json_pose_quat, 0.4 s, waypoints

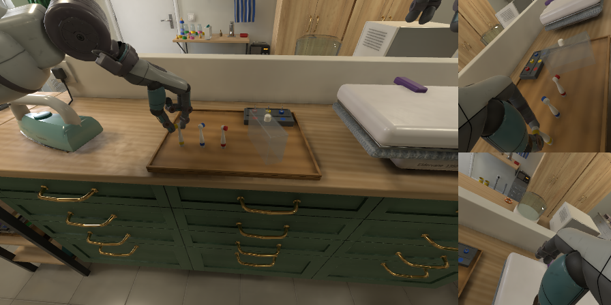R 730 -185 321, 0 0 -100, 100 0 0, 119, tips 21 -14 152, 30 130 154, 6 130 155. L 615 291 84, 0 0 -100, -86 52 0, 0, tips 21 -43 153, 24 -72 154, 9 -54 83. Camera 257 26 342, 73 24 -65, 31 -95 0
{"right": {"position": [0.730, -0.185, 0.321], "rotation": [0.000, -0.707, -0.707, 0.000], "gripper": 0.119, "thumb": [0.021, -0.014, 0.152], "index": [0.030, 0.130, 0.154], "middle": [0.006, 0.130, 0.155]}, "left": {"position": [0.615, 0.291, 0.084], "rotation": [0.001, -0.492, 0.871, -0.001], "gripper": 0.000, "thumb": [0.021, -0.043, 0.153], "index": [0.024, -0.072, 0.154], "middle": [0.009, -0.054, 0.083]}}

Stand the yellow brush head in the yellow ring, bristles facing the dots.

{"right": {"position": [0.730, -0.186, 0.321]}, "left": {"position": [0.621, 0.286, 0.109], "rotation": [0.001, -0.500, 0.866, -0.001], "thumb": [0.023, -0.061, 0.147], "index": [0.027, -0.054, 0.147], "middle": [0.009, -0.054, 0.079]}}
